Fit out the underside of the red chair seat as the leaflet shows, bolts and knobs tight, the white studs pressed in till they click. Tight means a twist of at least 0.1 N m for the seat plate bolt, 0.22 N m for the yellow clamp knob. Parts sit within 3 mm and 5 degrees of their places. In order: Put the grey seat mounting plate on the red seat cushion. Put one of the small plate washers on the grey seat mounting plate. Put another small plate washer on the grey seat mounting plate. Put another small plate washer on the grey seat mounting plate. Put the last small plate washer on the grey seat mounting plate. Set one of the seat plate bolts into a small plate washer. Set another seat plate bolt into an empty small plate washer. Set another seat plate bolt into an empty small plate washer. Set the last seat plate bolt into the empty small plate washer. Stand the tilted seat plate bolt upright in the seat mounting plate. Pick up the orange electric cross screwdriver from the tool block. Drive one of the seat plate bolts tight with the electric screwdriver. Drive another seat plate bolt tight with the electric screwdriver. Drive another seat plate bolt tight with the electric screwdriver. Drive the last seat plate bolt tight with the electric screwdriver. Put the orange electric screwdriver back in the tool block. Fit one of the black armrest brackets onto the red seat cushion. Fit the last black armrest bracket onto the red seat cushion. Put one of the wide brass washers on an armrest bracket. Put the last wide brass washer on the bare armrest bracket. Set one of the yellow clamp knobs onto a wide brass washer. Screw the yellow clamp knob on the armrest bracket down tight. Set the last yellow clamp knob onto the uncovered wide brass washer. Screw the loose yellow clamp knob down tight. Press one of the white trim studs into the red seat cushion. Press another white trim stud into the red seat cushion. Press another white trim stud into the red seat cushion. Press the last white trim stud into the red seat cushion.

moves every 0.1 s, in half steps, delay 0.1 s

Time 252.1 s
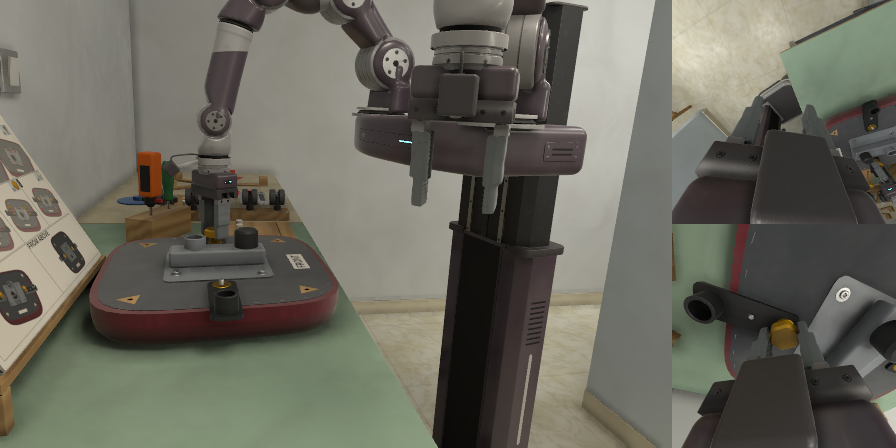C514 R438570500499600500573500432039e463447510 L528524372500600499407500537058e546411411

R501498502500500500510
R501498502500500500508
hold
hold
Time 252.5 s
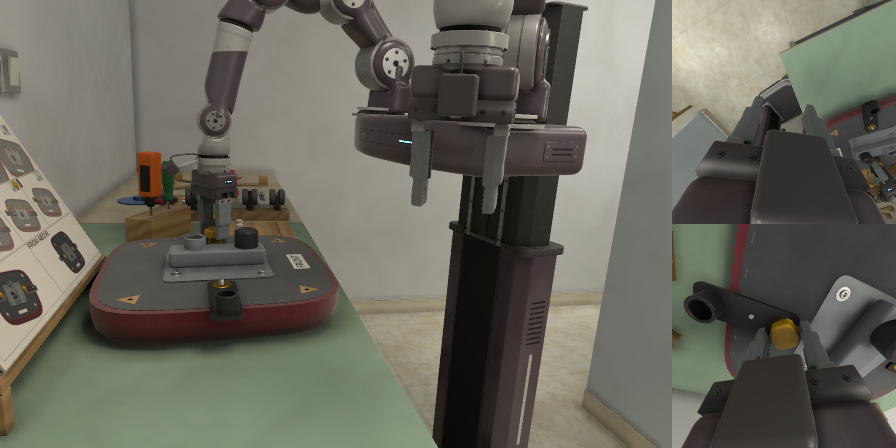C514 R438570500499600500573500432047e463447510 L528524372500600499407500537058e546411411

R501500502500492500500
R501498502500450500500
R501498502500406500500
R501498502500384500500
